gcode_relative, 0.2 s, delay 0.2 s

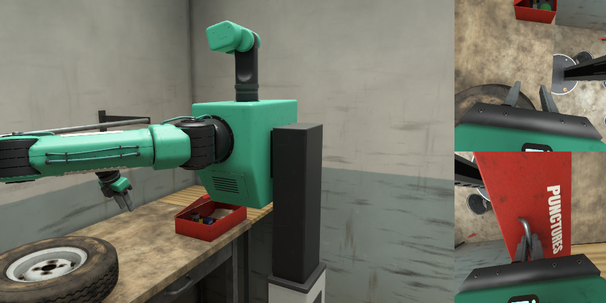R 437 -362 199, -13 0 -99, 99 0 -13, 10. L 461 149 252, -3 -42 -91, -100 8 0, 41. Base. Camera -490 971 656, 53 -83 -17, -84 -54 -2

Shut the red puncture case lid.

T1 G91 G1 X-11.4 Y-0.4 Z-14.4 A-0.2 B-1.5 C-0.3 S8.2
